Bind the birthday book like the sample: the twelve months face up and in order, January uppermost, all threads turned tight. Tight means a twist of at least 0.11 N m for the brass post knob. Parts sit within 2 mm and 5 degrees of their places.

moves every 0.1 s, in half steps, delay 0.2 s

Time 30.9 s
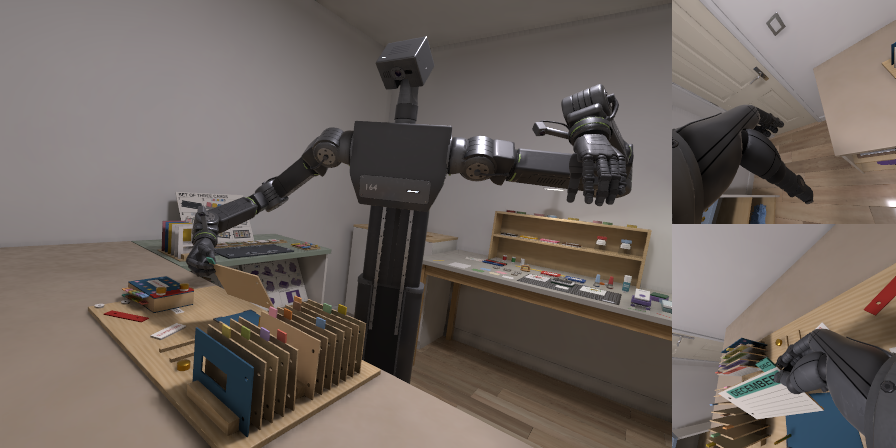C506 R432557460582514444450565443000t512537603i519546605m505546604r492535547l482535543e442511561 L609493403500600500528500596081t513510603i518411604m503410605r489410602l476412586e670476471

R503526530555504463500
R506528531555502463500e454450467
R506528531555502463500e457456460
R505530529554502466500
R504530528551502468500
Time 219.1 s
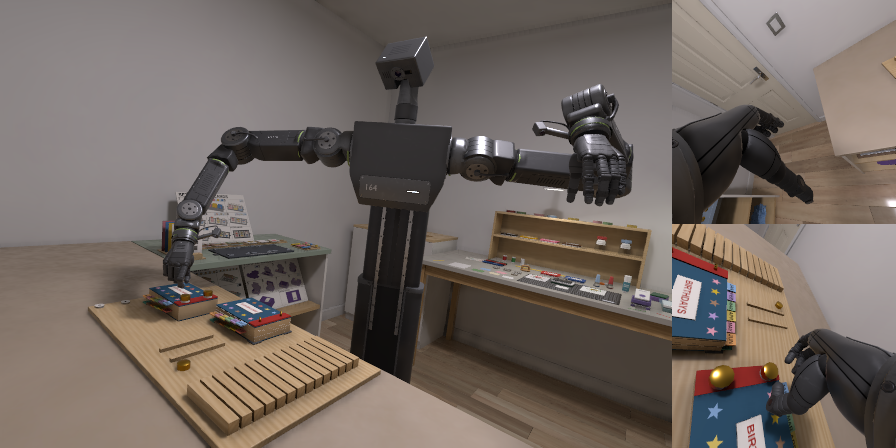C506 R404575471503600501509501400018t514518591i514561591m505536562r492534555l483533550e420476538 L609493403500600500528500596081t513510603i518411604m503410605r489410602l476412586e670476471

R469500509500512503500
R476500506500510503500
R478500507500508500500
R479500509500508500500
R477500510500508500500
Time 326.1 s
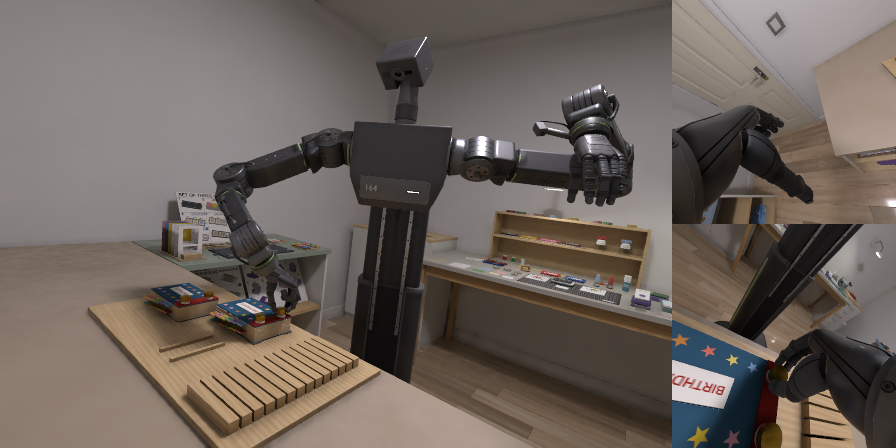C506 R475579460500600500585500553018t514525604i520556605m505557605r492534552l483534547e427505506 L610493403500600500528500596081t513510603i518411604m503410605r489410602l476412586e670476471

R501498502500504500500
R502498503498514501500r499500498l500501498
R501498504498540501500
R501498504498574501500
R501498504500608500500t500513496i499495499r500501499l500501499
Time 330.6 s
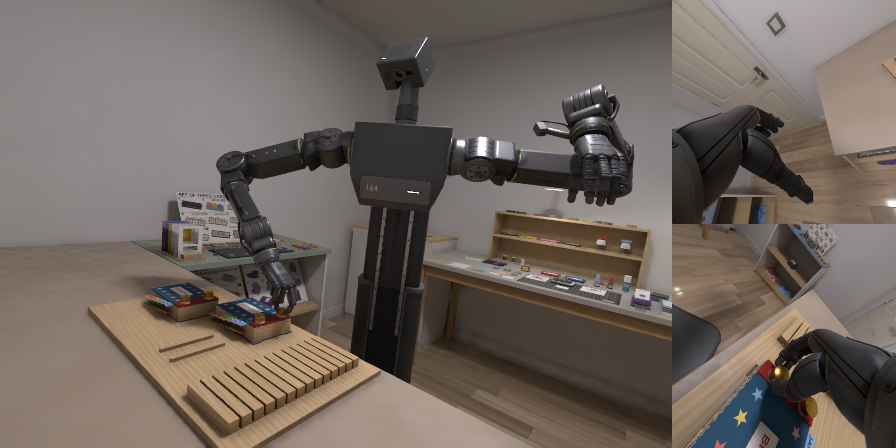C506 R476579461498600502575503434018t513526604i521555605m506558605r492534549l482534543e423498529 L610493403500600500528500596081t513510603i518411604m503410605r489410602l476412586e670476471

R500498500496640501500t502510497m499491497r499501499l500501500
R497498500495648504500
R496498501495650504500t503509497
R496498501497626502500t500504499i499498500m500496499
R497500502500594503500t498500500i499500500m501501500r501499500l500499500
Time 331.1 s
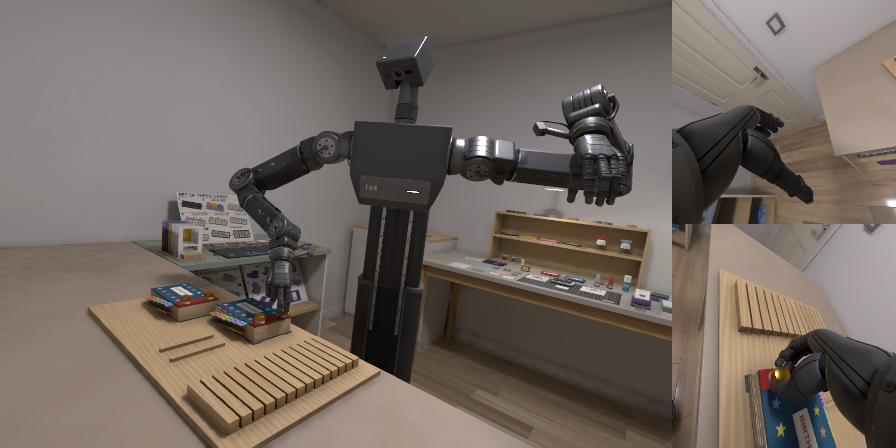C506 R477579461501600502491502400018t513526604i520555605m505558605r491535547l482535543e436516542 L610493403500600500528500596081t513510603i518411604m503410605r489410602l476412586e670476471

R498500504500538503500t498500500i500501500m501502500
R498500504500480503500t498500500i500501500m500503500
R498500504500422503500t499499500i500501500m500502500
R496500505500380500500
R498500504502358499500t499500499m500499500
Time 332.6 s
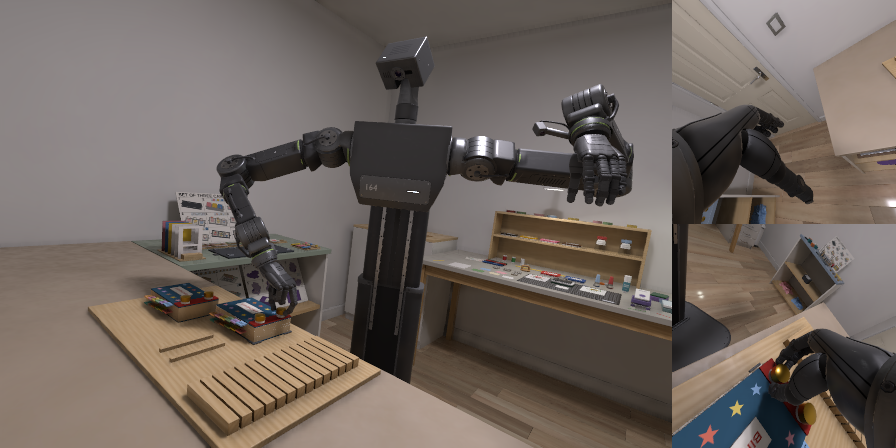C506 R475579461498600500598502481025t512521604i520558605m505560606r492534552l481534546e424502519 L610493403500600500528500596081t513510603i518411604m503410605r489410602l476412586e670476471

R502494499502402499500t501511498i499495499m500495498r499500500l501500501e517510418
R500496500501442502500t500499500i500498500m500499500r500500501l500500501
Rt499501500m500499500
R501498502500490500500t498507498i500498499m500497499r500501500l500500499
R500498503t500514496i499495498m500494498r500500497
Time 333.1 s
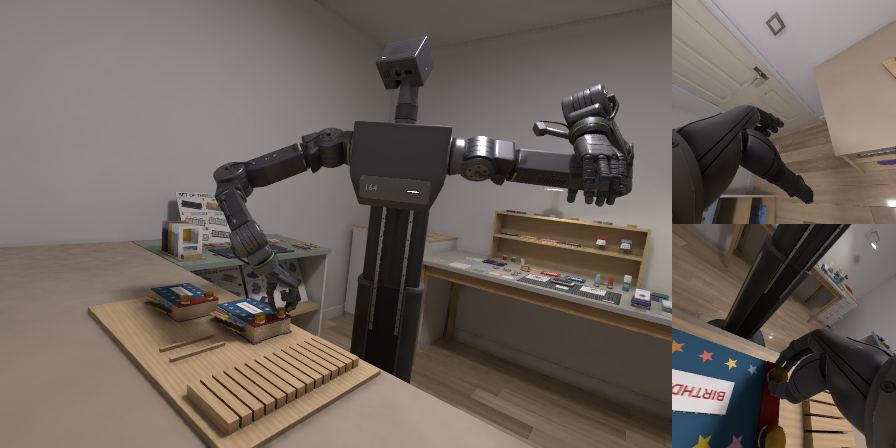C506 R475579460500600500586501552021t514523604i520556605m505557605r492534554l482533549e427505506 L610493403500600500528500596081t513510603i518411604m503410605r489410602l476412586e670476471

Rt500509498i499497499m500496499
Ri499497500m500496499r500500498l501500498
Rr500500498
Rt500509498i500496499m500495498r500500498l501500498
R501498502500508500500r500500498l500500498
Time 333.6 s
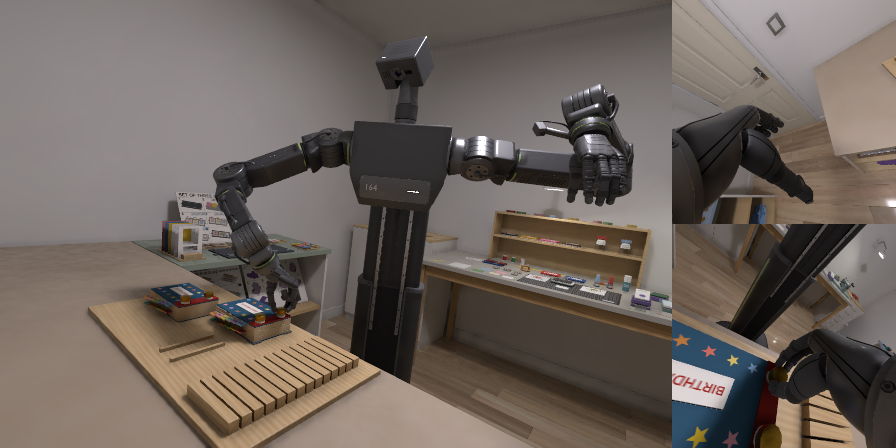C506 R475579460500600500584500554019t513524604i519555605m505556605r492534552l483533547e427505505 L610493403500600500528500596081t513510603i518411604m503410605r489410602l476412586e670476471

R501500502500518500500
R501500502500546500500r500500498l500500498
R500500503500578500500
R500500503500612500500
R500500503499636498500
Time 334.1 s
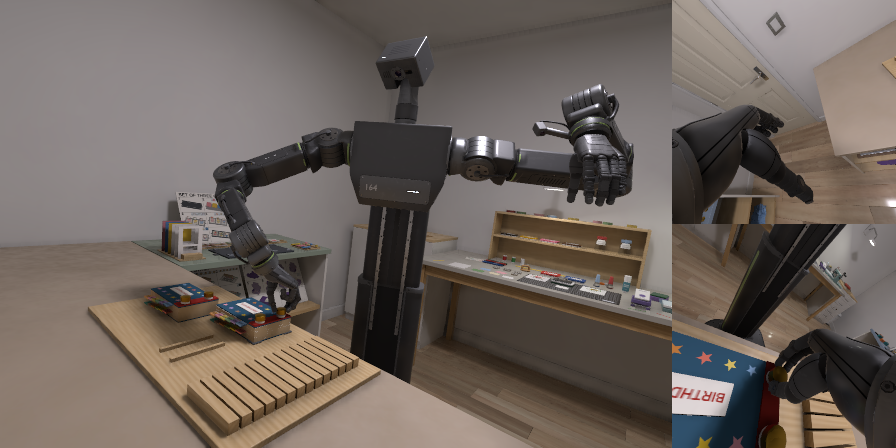C506 R476579460499600500594501535019t513524604i520555605m505556605r492534549l482533544e426504509 L610493403500600500528500596081t513510603i518411604m503410605r489410602l476412586e670476471

R498500501499640498500t501511497i499496499m500495499r500501499l500501499
R498500501499634498500t501512497i499495499m500494498
R500500503499624498500t502513496i499494499m499492498
R502500503498616497500i499493498r499501499l500501500e505502565
R504498505496614498500t501511497
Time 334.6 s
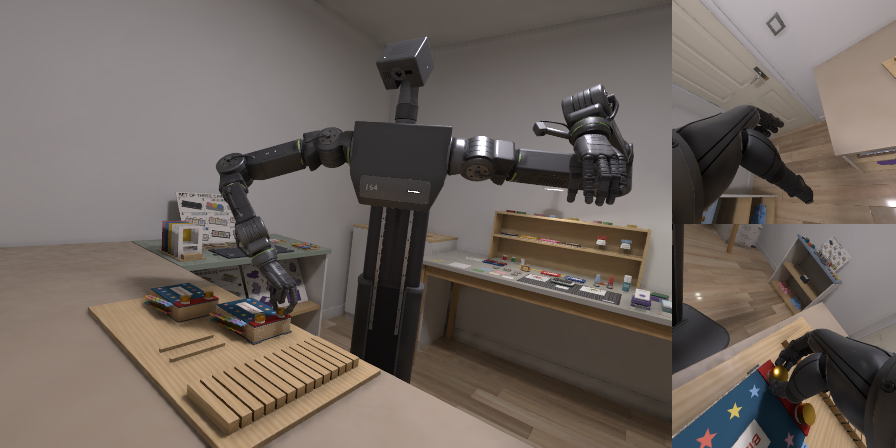C506 R475579461498600502583503445018t513526604i520556605m506557605r492534548l482534543e422497525 L610493403500600500528500596081t513510603i518411604m503410605r489410602l476412586e670476471

R502500503496618498500m500492497r499501500
R501500502496632501500
R500498500496644501500
R497498500494650502500t504512497r500501499
R497498500497640502500t503508498i499496499m500494498
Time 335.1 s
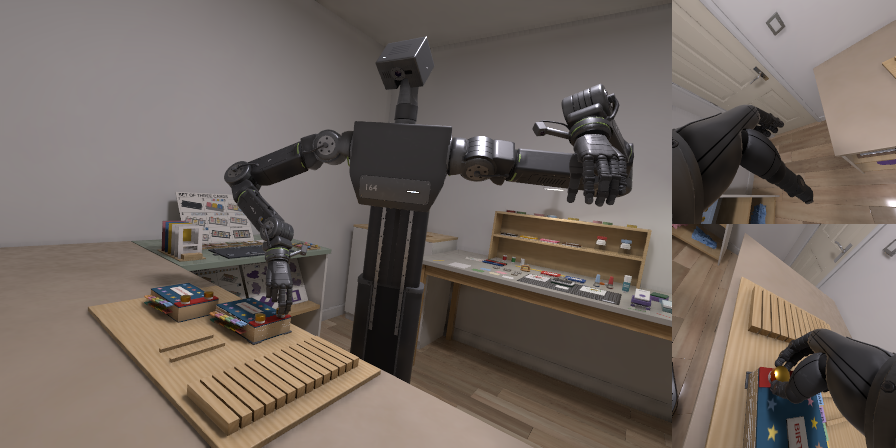C506 R477579461501600502512502401018t511525604i520554605m505557605r491535547l482535543e429508538 L609493403500600500528500596081t513510603i518411604m503410605r489410602l476412586e670476471

R497498502498612504500t500502500i500499500m500499500r500499500
R498500504500568503500t498500500i500501500m500501500r500499500
R498500504500508503500t498499500i500501500m500502500
R497500502500452503500t499499500i500502500
R497500502500400503500
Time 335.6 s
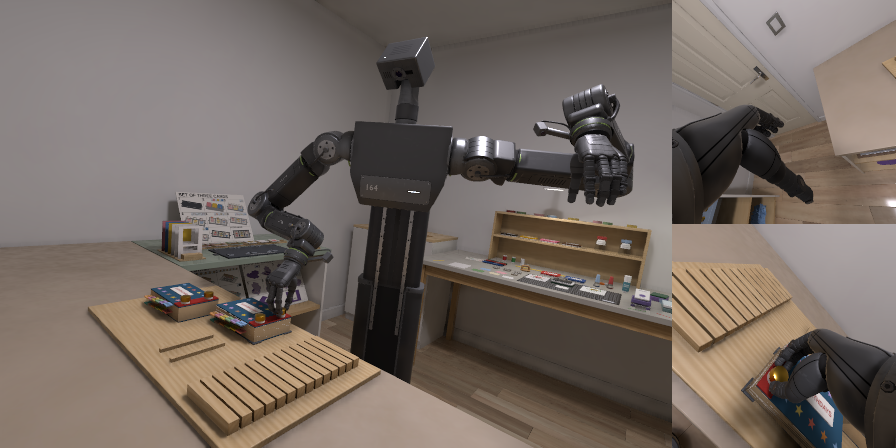C506 R477579460501600500447500415021t512524604i521556605m505559606r491535547l482535543e444526543 L610494403500600500528500596081t513510603i518411604m503410605r489410602l476412586e670476471

R495500504500368500500
R496500505502354499500t500500499i500499500
R495496504500354497500
R494494502499366498500t500499500r500500501l500500501
R492492499498380497500
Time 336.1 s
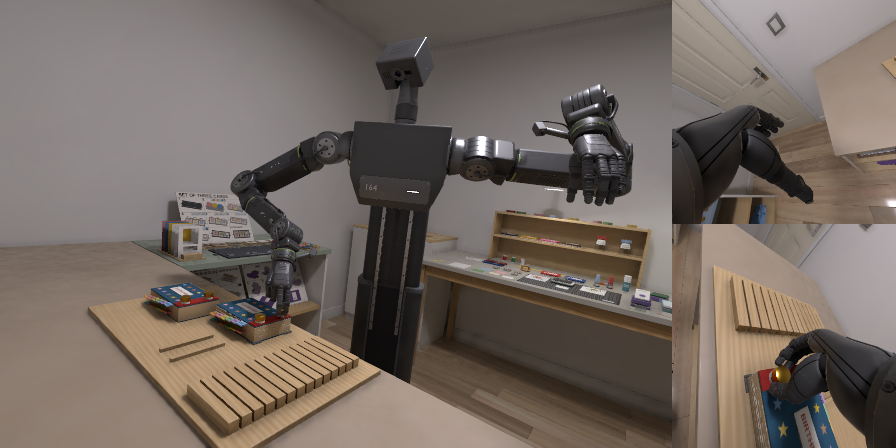C506 R477580461499600502529502404022t511523604i521557605m505559606r491535547l482535543e427505536 L609493403500600500528500596081t513510603i518411604m503410605r489410602l476412586e670476471

R490494497498388497500
R493494498499386498500
R498494497498378497500t501499500i499501500r500500502l500500501
R500494497499364496500e511530423
R503494498501354494500t501501500i499500500m500499499r500499507l501498506
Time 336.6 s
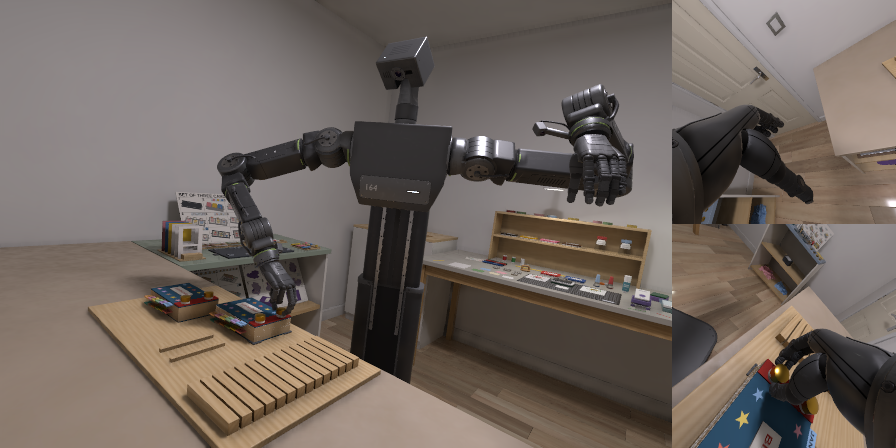C506 R475579461498600501591502458024t511522604i521558605m505559606r491535549l481535544e423498524 L610493403500600500528500596081t513510603i518411604m503410605r489410602l476412586e670476471

R502496499502360496500t501503500i500498500m500498499
R502496499502376499500t501508498i500496499m500496498r500500503l501499503e526530409
R500496500502422499500t501512497i499494499m500494499r500500498l500500498e514508433
R501496502500470500500t501513496i499494498m500493498l501500498
R501498502500530500500l501500498
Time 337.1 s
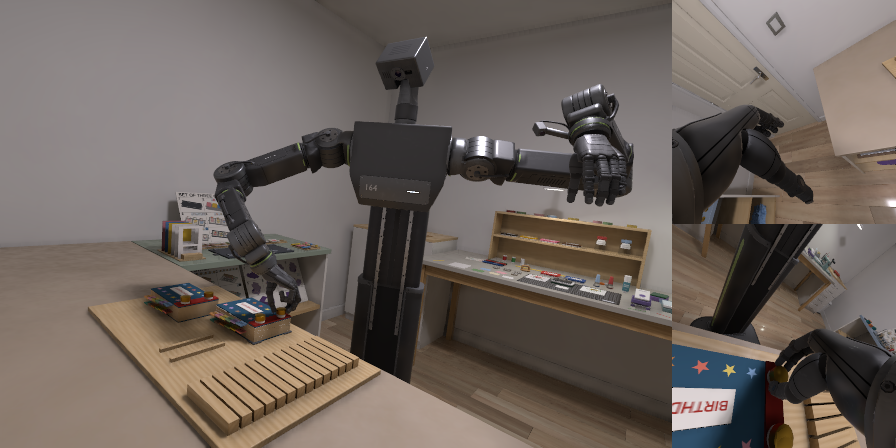C506 R475579460500600500589500545020t514524604i520556605m505557604r491534554l482533549e426505507 L609493403500600500528500596081t513510603i518411604m503410605r489410602l476412586e670476471

R500498503500580500500t499513496i499494498r500500498l501500498
R500498503500618500500r500500498
R500498503500638500500r500500498l500500498
R500498503500640500500m500493498r500500498l500500498
R500498503499632498500
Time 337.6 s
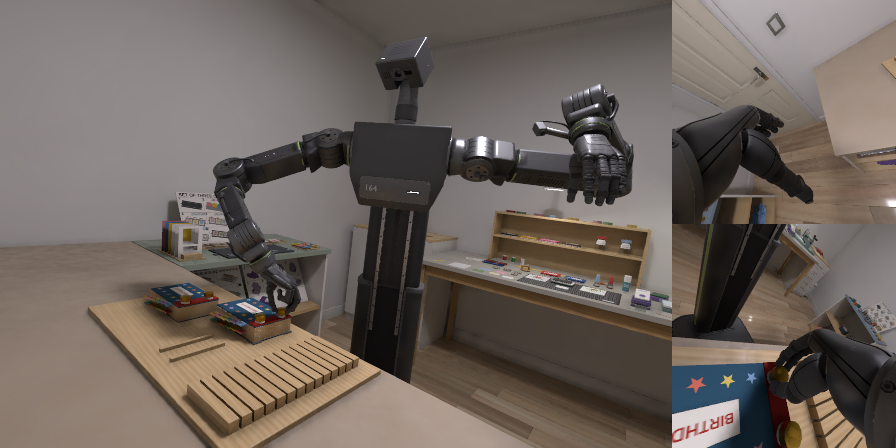C506 R476579461499600501600501495018t512525604i520555604m505557605r492534551l483533546e423500517 L610493403500600500528500596081t513510603i518411604m503410605r489410602l476412586e670476471

R501498502498622497500t503511497r500501498l500501499e497486565
R502498503496616498500e512516571
R502498503496614498500
R502498503497620500500
R501498502496634501500m499492497r500501499l500501499
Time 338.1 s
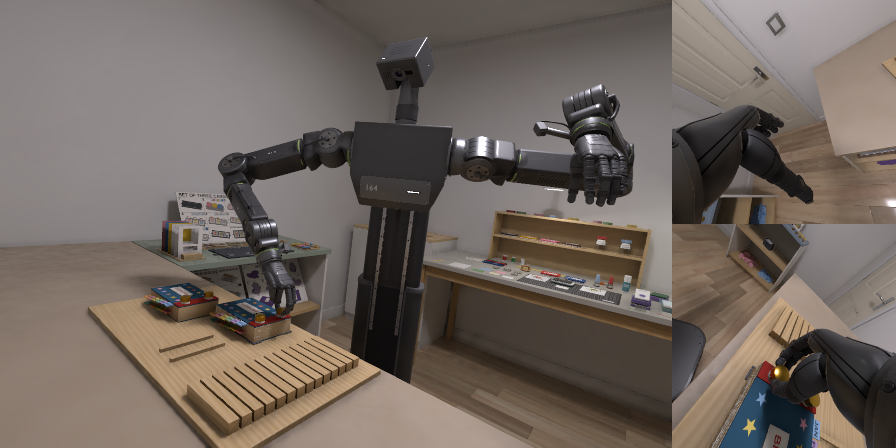C506 R476579461499600502559502419018t512526603i520556605m506557605r492535548l482534544e423499531 L610493403500600500528500596081t513510603i518411604m503410605r489410602l476412586e670476471

R500498500496646501500e583616567
R497498500494650502500
R496496501497636502500t501506499i500497500m500496499
R497498502498606504500t500501500i500499500m501500500
R497498502500556503500t499500500i500501500m500501500l500499501
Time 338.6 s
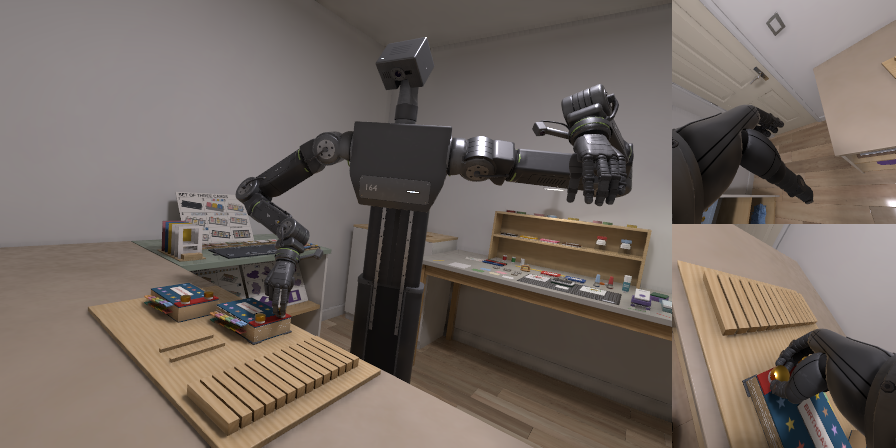C506 R476579460502600500467501406019t513525604i520556605m505557605r492535548l482535543e439521543 L610493403500600500528500596081t513510603i518411604m503410605r489410602l476412586e670476471

R498500504500496503500t499500500m500502500
R497500502500438503500
R497500502501392502500
R498500504500364500500t500500499m500499500
R496498505502352499500t500501499
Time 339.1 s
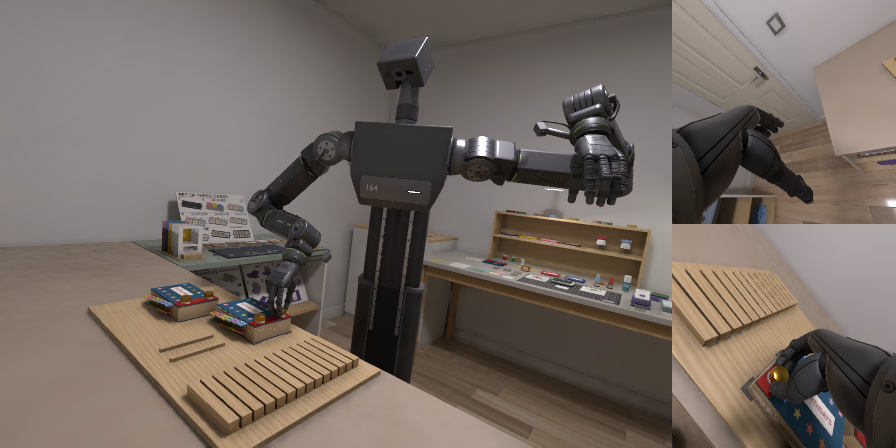C506 R476579460500600500471500404022t512524604i520557605m505559605r492535548l482534544e439520543 L610493403500600500528500596081t513510603i518411604m503410605r489410602l476412586e670476471

R495496504500356497500
R491494502499368498500i500499500
R489494499498382497500
R490494497499384498500
R495494496499378498500e493494432
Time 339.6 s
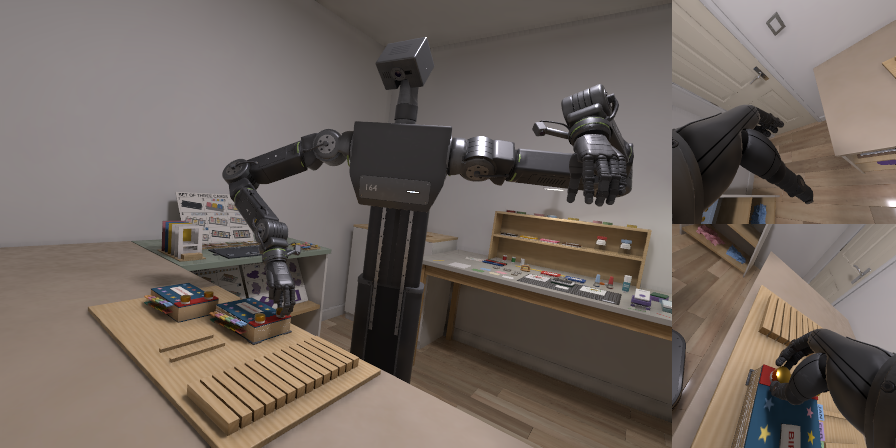C506 R476580461498600502564502423021t512524603i520556605m505559606r492535548l482534544e424499531 L609493403500600500528500596081t513510603i518411604m503410605r489410602l476412586e670476471

R499494498499368496500m500498499
R502494499501356494500i499498499
R503494500501354494500t501500501i499500500m501499500r500498508l501499506
R503496500502364496500t501502500i500498500m500498499
R503496500502390499500t501508498i500496499m500495498r500500504l500500503e522520414
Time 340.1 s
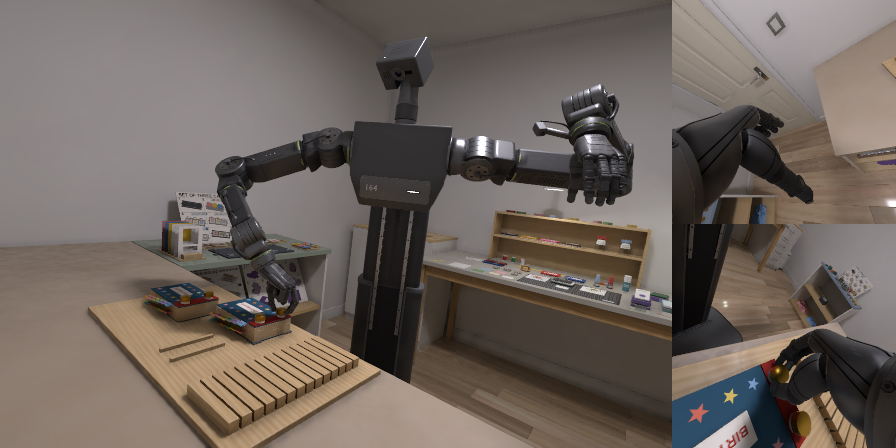C506 R475579460499600500600501505022t512524604i519558605m505558605r492535549l482534545e424502516 L610493403500600500528500596081t513510603i518411604m503410605r489410602l476412586e670476471

R502496499502430499500t501513496i500493498m500493497r500500498l500500498
R500496500500464500500m500494499
Rr500500498l501500498
Ri499495499m500494498r500500498l501501498
R501498502m500493497r500500498
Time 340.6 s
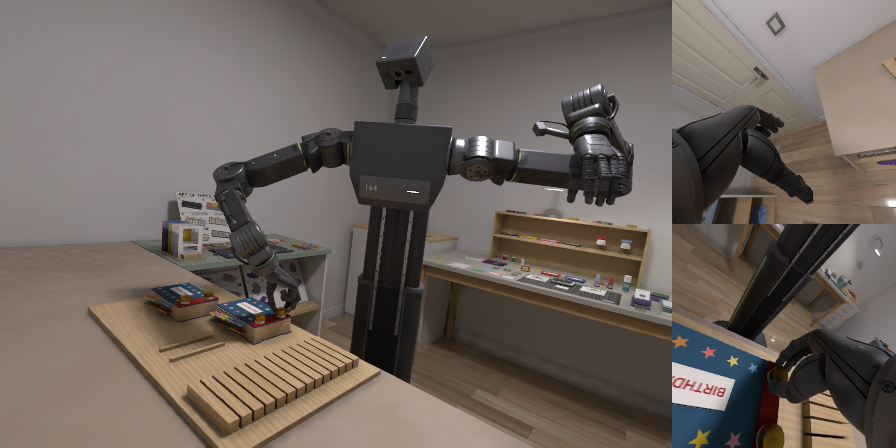C506 R475579460500600500585500553018t514525604i520555604m505557605r492534552l482533546e427505506 L610493403500600500528500596081t513510603i518411604m503410605r489410602l476412586e670476471

Rt499512496r500500498l500500498
R501498502500502500500
R503498500500510500500m500494498r500501498l500500498
R503498500501526502500
R503498500500560500500
R501498502500596500500
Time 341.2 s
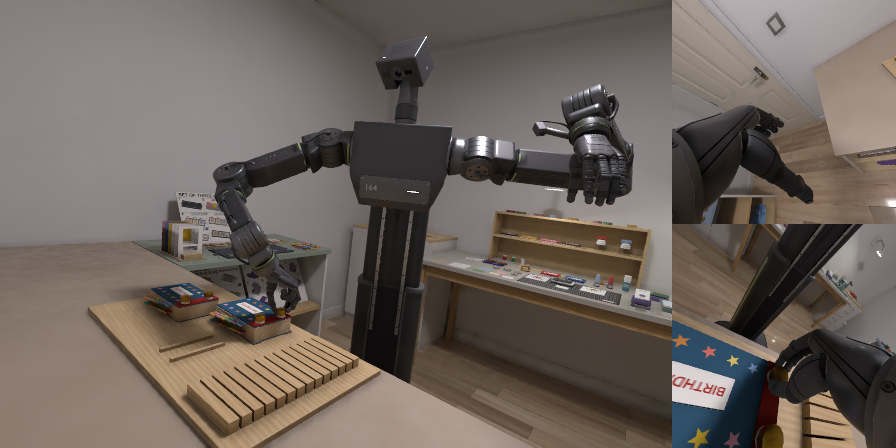C506 R475579460500600500586500550018t514525604i520555605m505556605r492534548l482534543e427505506 L609493403500600500528500596081t513510603i518411604m503410605r489410602l476412586e670476471

R501498502500626500500r499501499l500501500e474462581
R501498502500640500500
R500498503497638500500
R500500503497628500500
R502498503498618497500e500494566
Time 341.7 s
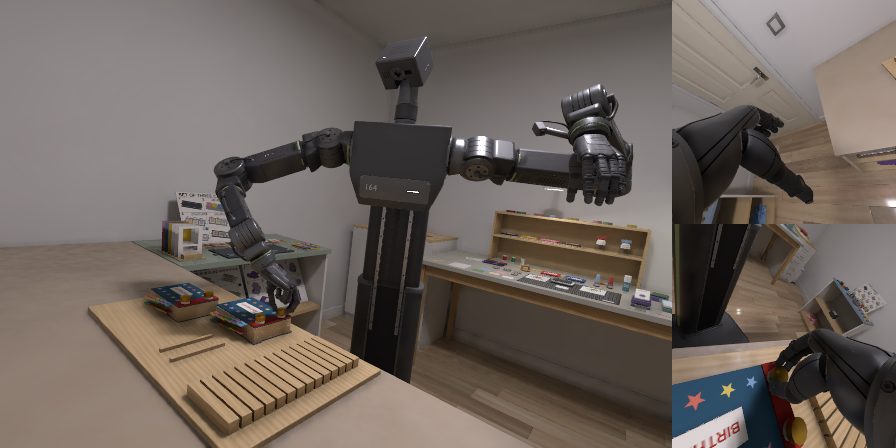C506 R476579460498600501598502478018t513525603i520555605m505557605r491535547l482535543e423498520 L610493403500600500528500596081t513510603i518411604m503410605r489410602l476412586e670476471

R504498502498614497500
R504498502498614497500
R503498500497624500500e538566569
R502498499496638501500
R499498498496648501500
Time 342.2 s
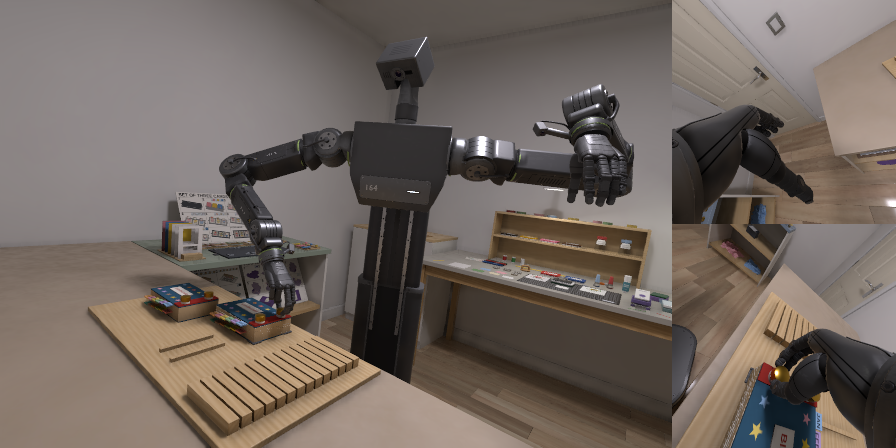C506 R476579461500600502548502413018t512526603i520555605m505557605r491535547l482535543e425502533 L609493403500600500528500596081t513510603i518411604m503410605r489410602l476412586e670476471

R497498500497650502500t502511498r500501500
R496498501498628504500t501505499i500498500m500497499
R497500502500594503500t500501500i500501500m500501500r500499500
R498500504500538503500t499499499m500501500r500499500e536536500
R498500504500480503500i500501500m500501500
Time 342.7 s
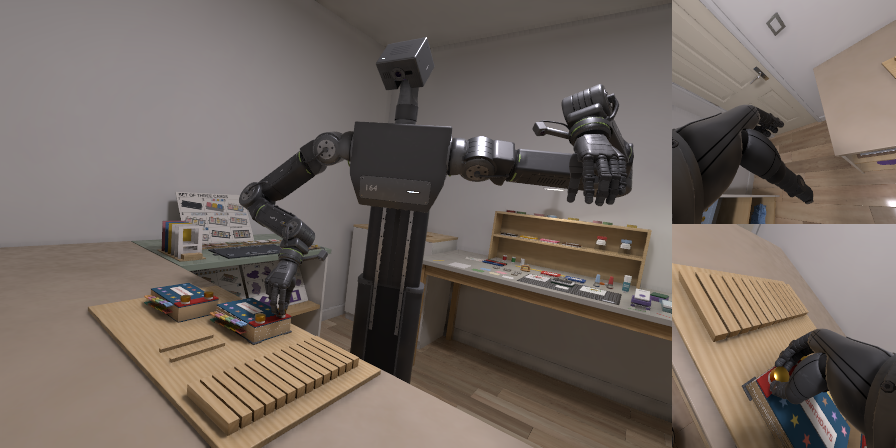C506 R477579460501600500456500410019t512524604i520555605m505558605r491536547l482535543e443525542 L610493403500600500528500596081t513510603i518411604m503410605r489410602l476412586e670476471

R498500504501422502500
R498500504501382502500
R498500504502358499500t500501500
R496498505502350499500
R492496503500358497500
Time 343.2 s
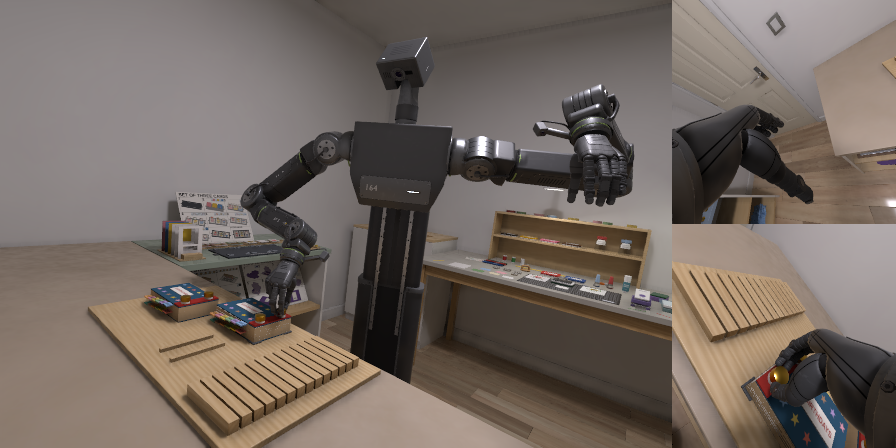C506 R477579460500600500487500401022t511523603i520556605m505559605r491535548l482535543e432513539 L610493403500600500528500596081t513510603i518411604m503410605r489410602l476412586e670476471

R490494500498372497500m500499500
R490494497498384497500
R492494496499386498500
R496494498499380498500
R500494497499368496500e508522425
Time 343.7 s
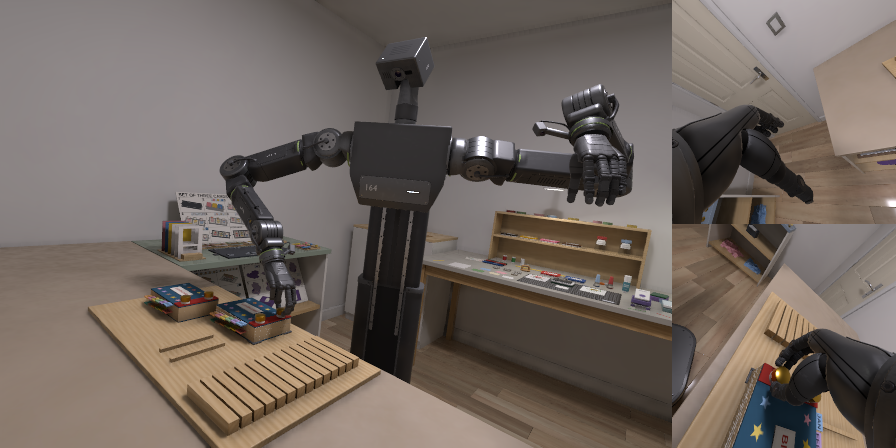C506 R476580461499600501573502432022t511523603i520556605m505559605r491535548l482535543e423498527 L610493403500600500528500596081t513510603i518411604m503410605r489410602l476412586e670476471

R504494499501356494500i499498499
R504496499502356496500t501498501i499500500r500499508l500498507
R503496500502368496500t502503500i499498500m500497499r500499507
R502496499502402499500t502509498i500495499m500495498r500500503l500499503e521520423
R500496500502450499500t502514497i500493499m500494498r500500498l501501498
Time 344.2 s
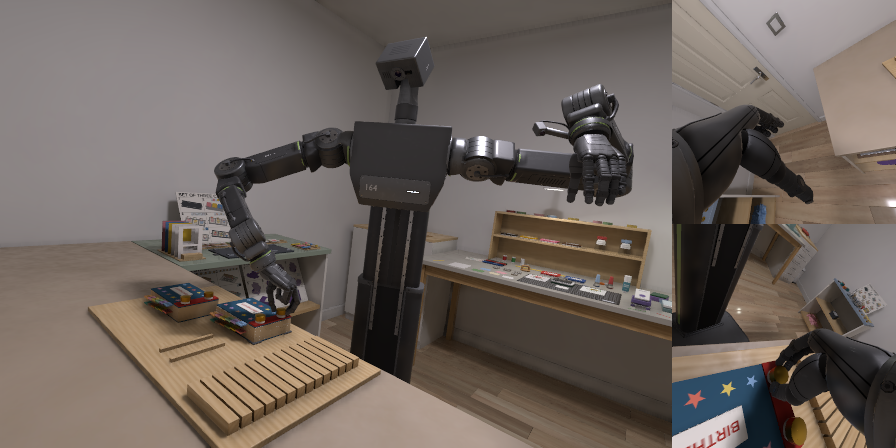C506 R476579460499600500598501519023t512522604i519557605m505558605r492534552l482533547e425504511 L609493403500600500528500596081t513510603i518411604m503410605r489410602l476412586e670476471

R501496502500506500500t500513496
R501498502500562500500i499494498m500494498r500500498
R501498504500604500500t499513496i499493498m499493498r500500498l500500498
R501498504500632500500r500500498
R500498503499640498500r500500498l500500498
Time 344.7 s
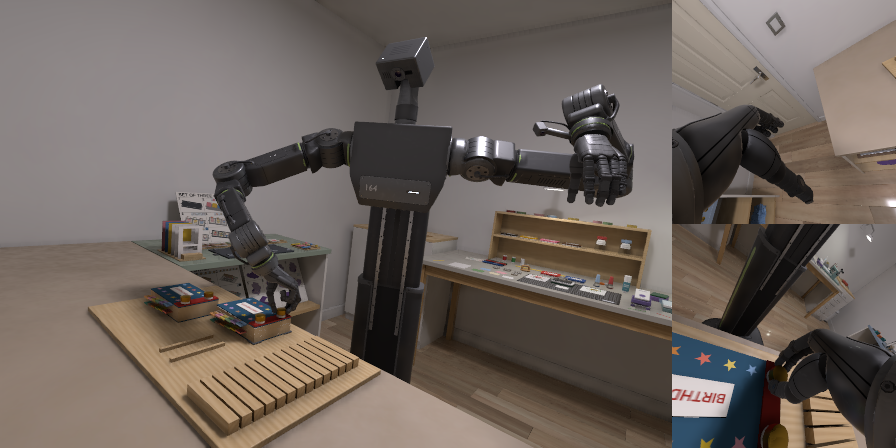C506 R476579460499600500595501530018t513524604i520555605m506556604r492534551l482534546e425503511 L610493403500600500528500596081t513510603i518411604m503410605r489410602l476412586e670476471

R500498503499634498500
R501498502498624497500
R504496502498618497500t502512497r500501499l500501499e505500565
R504498502498614497500
R504498502496616498500e532552574
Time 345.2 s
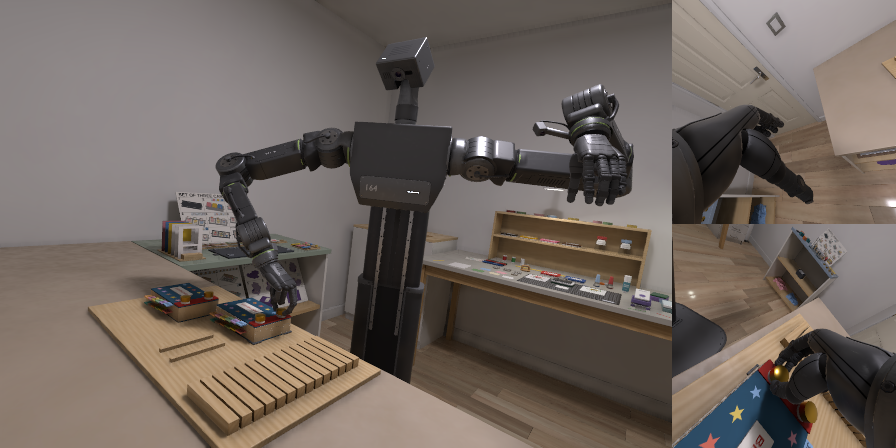C506 R476580461498600502581502441018t512525604i520555605m505556605r492534549l482534544e422497526 L610493403500600500528500596081t513510603i518411604m503410605r489410602l476412586e670476471

R503498500497628500500
R500498500496642501500r500501499
R499498498497650502500
R497498500495644504500t503510497i499496499m500495498
R498498501498618504500t501503499i500499499m500498499
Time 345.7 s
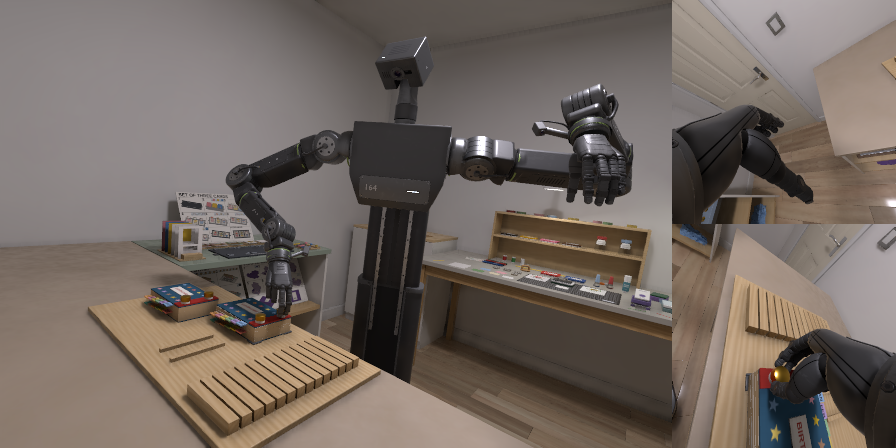C506 R477579460501600502506502400018t511525604i520554605m505556605r492535548l482535543e432513540 L609493403500600500528500596081t513510603i518411604m503410605r489410602l476412586e670476471

R500498503500580503500t499500500i500501500m500501500r500499501
R500498503500520503500t499499500i500501500m500501500
R498500504500462503500t500498500i500501500m500502500e461462495
R498500504500408503500
R498500504500374500500
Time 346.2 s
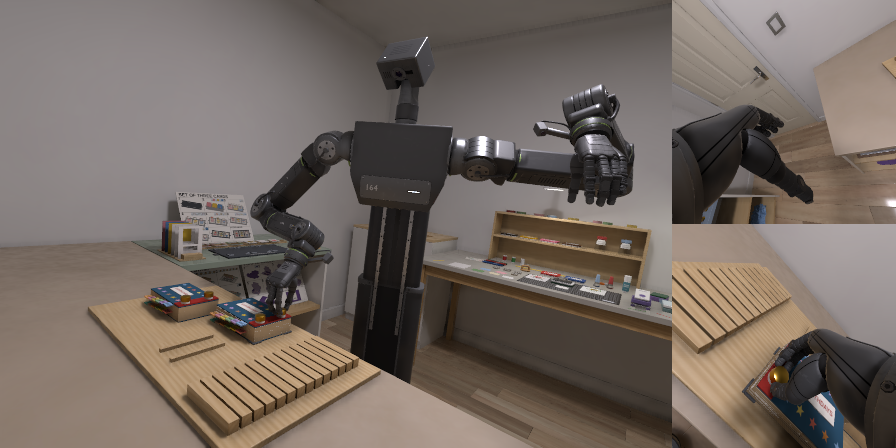C506 R477579460501600500448500415021t510523604i520556605m505558605r492535548l482535543e444526543 L610494403500600500528500596081t513510603i518411604m503410605r489410602l476412586e670476471

R498498504502356499500m500499500
R496498505502352499500i500501500r500500502l500499502
R492496503500362497500t501499500i500502500r500498503l500499503
R490494500498376497500r500499505
R489494499498384497500m501500500r500500503
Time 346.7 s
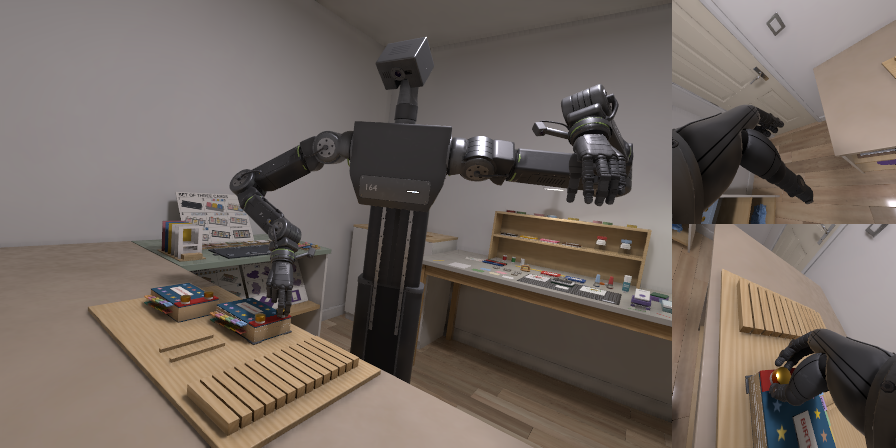C506 R477580461499600502535502407023t511522604i520557605m505558605r492534549l482534544e426503534 L609493403500600500528500596081t513510603i518411604m503410605r489410602l476412586e670476471

R492494496499382498500l500500501
R498494497499372498500l500500501
R503494498499360496500l500500501
R503494498501352494500t501500501m500498500r500500503l501499503e520540408
R503494498502360496500t501500500i499501500m500499499
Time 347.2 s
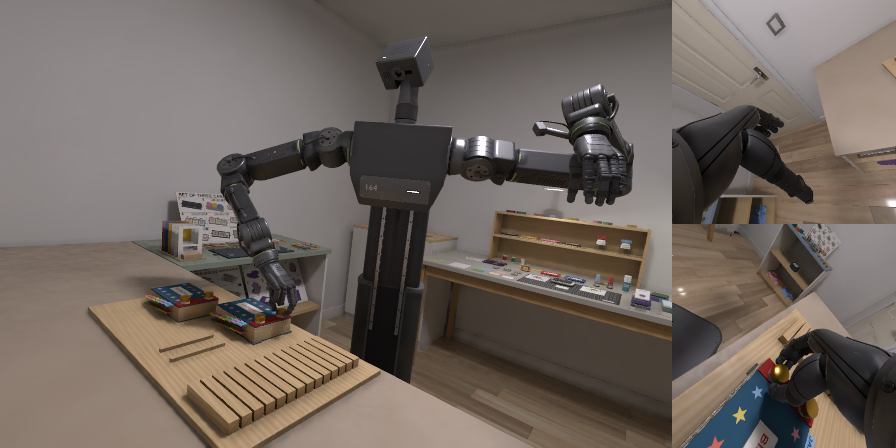C506 R475580461498600501594503467025t512521604i520558605m505559605r492534553l482534547e423500521 L610493403500600500528500596081t513510603i518411604m503410605r489410602l476412586e670476471

R502494499502376499500t501505499i499498500m500497499r500500501
R502496499502414499500t501511497i499495499m500495498r500500498l500501498e518514432
R501498502502452499500t501514496i499493498m500493498l500500498
Ri500494499r500500497
Rt500512497l500500498
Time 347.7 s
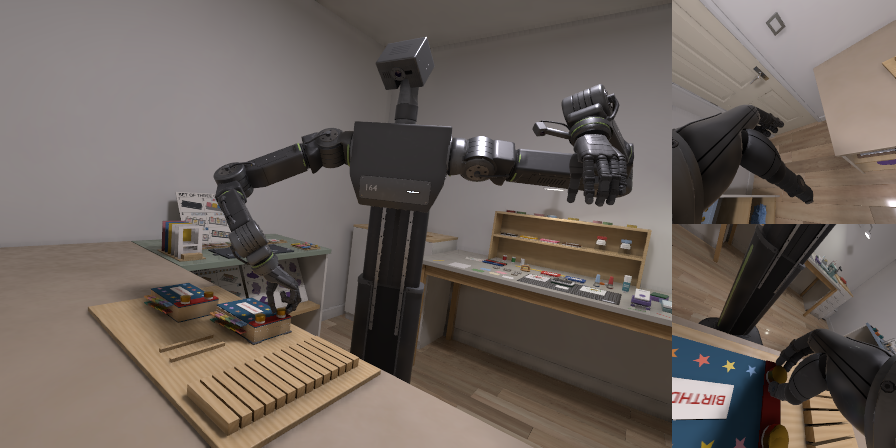C506 R476579460500600500587500549020t513524604i520556605m505556604r492534554l482533548e427505506 L610493403500600500528500596081t513510603i518411604m503410605r489410602l476412586e670476471

Rr500500498
Rr500500498l501501498
R500498503500502500500r500500498l501501498
R501498502500510500500
R501498502498532501500r500500498l500500498
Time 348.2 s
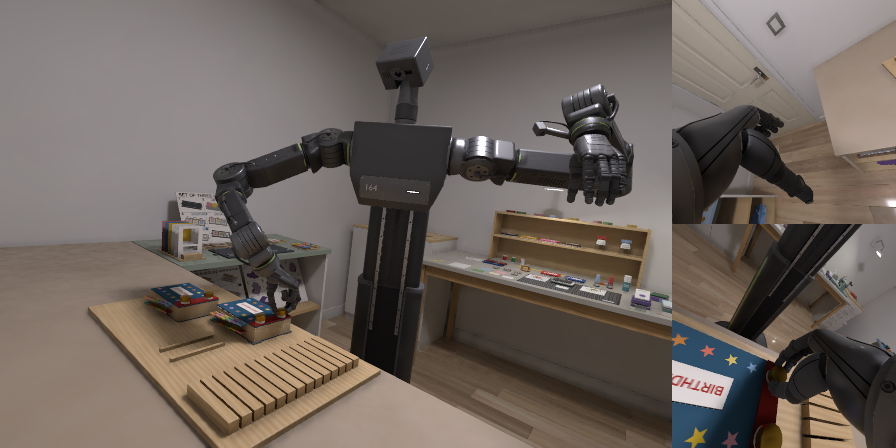C506 R476579460500600500585500553019t514524604i520555605m506555604r492534550l483534545e427505505 L610493403500600500528500596081t513510603i518411604m503410605r489410602l476412586e670476471

R501498502498566501500
R500500503498602501500
R500500503500630500500r499501499l500501499
R500500503499642498500
R500500503499638498500
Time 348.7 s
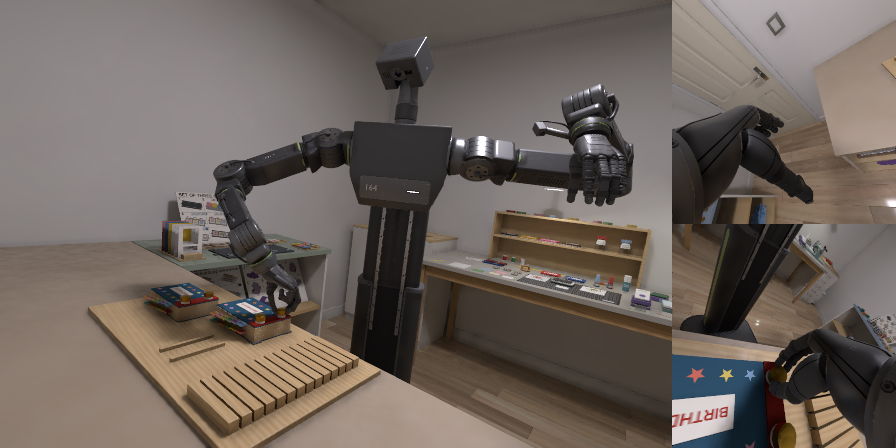C506 R476579460498600501600502506019t512524604i520555605m506556604r492534548l482534543e424502515 L609493403500600500528500596081t513510603i518411604m503410605r489410602l476412586e670476471

R500498503499630498500
R502498503498622497500t502512497r500501499e504500568
R505498504498618497500
R505500504496620498500
R504500502496632501500t504512497r500501499
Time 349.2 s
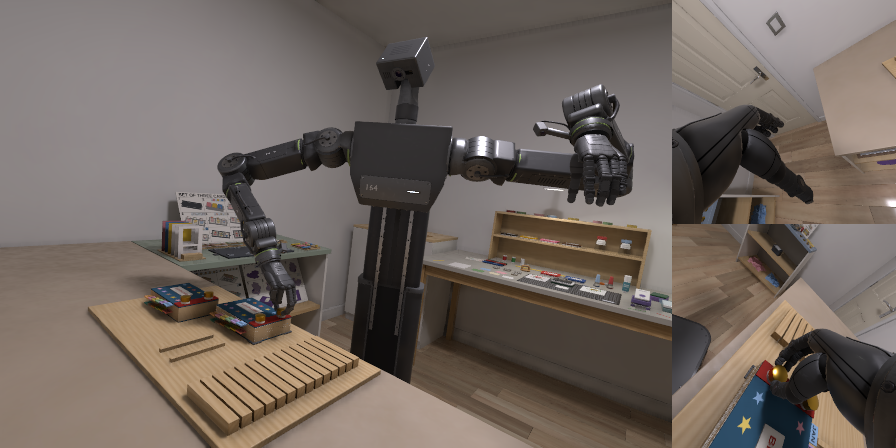C506 R476579460499600503564503423019t511525604i520555605m506556605r491535547l482535543e423499529 L610493403500600500528500596081t513510603i518411604m503410605r489410602l476412586e670476471

R502498499496644501500
R500498497494650502500
R499498498495644504500t504508498i499497499m500495499
R498498501497616502500t501503500i500499500m500499500
R500498503500576503500t499500500i500501500m500501500
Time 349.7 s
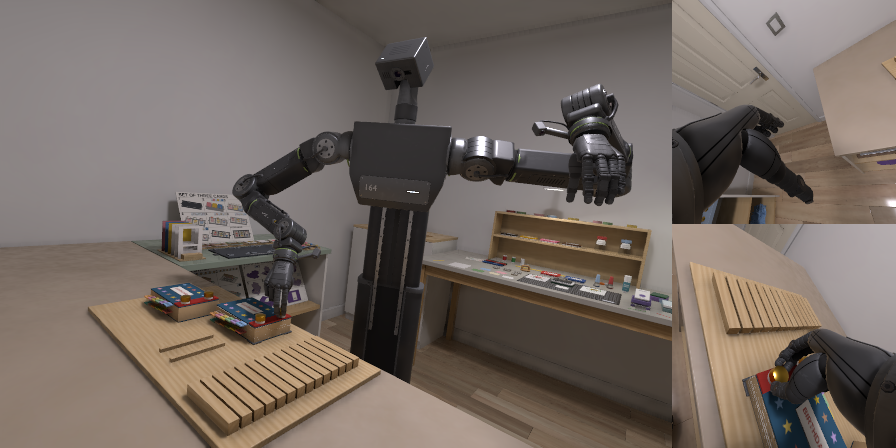C506 R476579460501600501473501404019t511524604i520555605m506556605r492536547l482535543e437518541 L609493403500600500528500596081t513510603i518411604m503410605r489410602l476412586e670476471

R500500503500514503500t499499500i500501500m500502500
R498500501500456503500i500501500
R497500502500404503500i500501500
R498500504500370500500
R498500504502354499500m500499500
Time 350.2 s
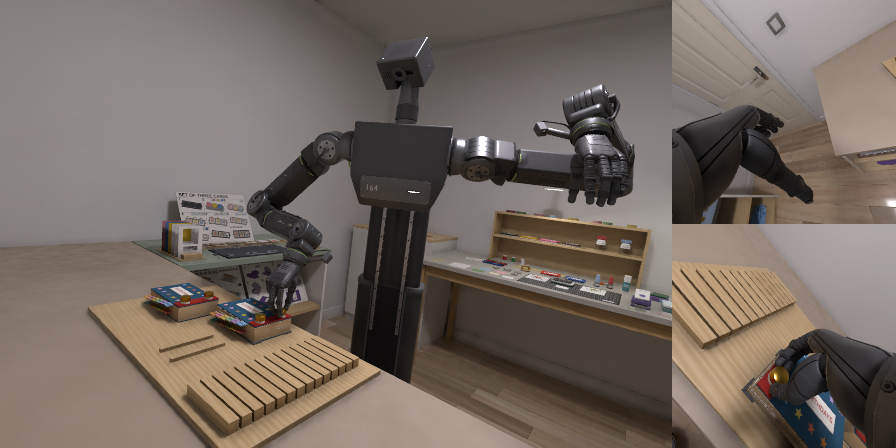C506 R477579460500600500466500406023t510522604i520557605m506559605r492536547l482535543e440521542 L610493403500600500528500596081t513510603i518411604m503410605r489410602l476412586e670476471

R495498504502352499500
R493494501499364498500
R490492500498376497500
R490494497498382497500
R493494498498378497500
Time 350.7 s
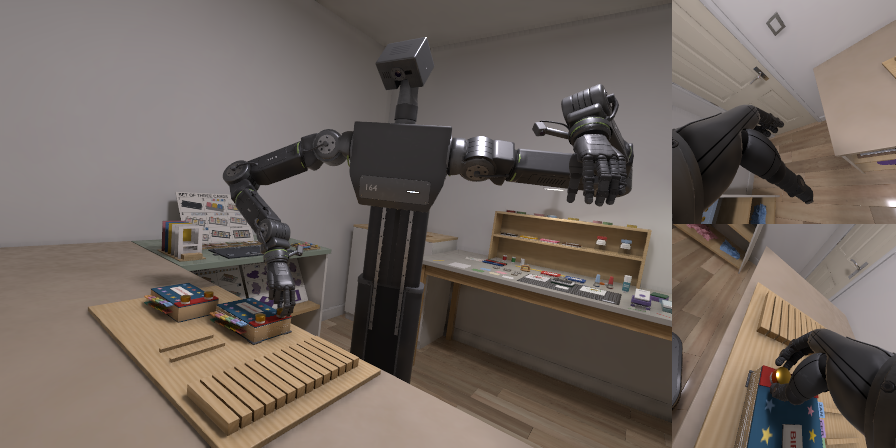C506 R477580461498600502561503421023t510522604i520557605m506558605r492536547l482535543e424500531 L609493403500600500528500596081t513510603i518411604m503410605r489410602l476412586e670476471

R498494497499368496500m500499499
R503494498499358496500e513532416
R504494499502352496500t502502500i499500500r500498509l500498508
R503494498500362497500t503504500i499498500m500498500r500498508l500498507
R502496499502384499500t503509498i499496499m499496499r500499505l500499504e525524412
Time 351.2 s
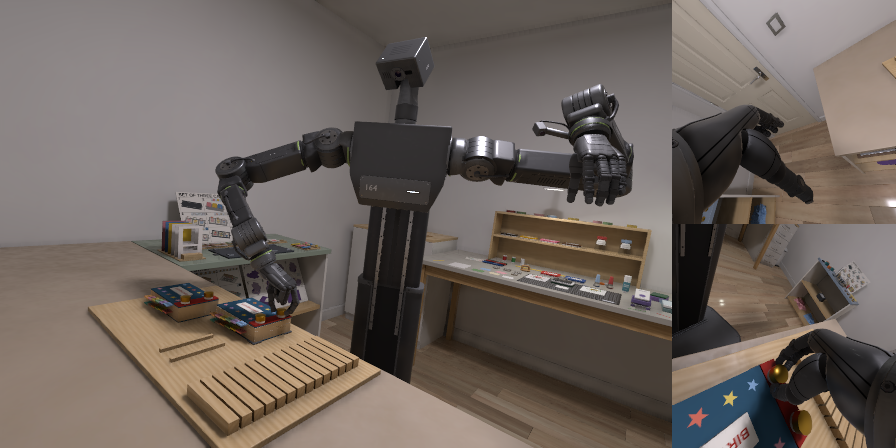C506 R476579460499600500600501501023t511523604i520558605m506558605r492535549l482534544e424502516 L609493403500600500528500596081t513510603i518411604m503410605r489410602l476412586e670476471

Rt502514496i499493498m499494498r500500498l500501498
R501498502503482500500l501500498e502492476
R500498503500542500500t499514496i499493499m500495499l501501498
R501498504500588500500r500500498l501501498
R501498504500622500500t499513496r500500498l500500498
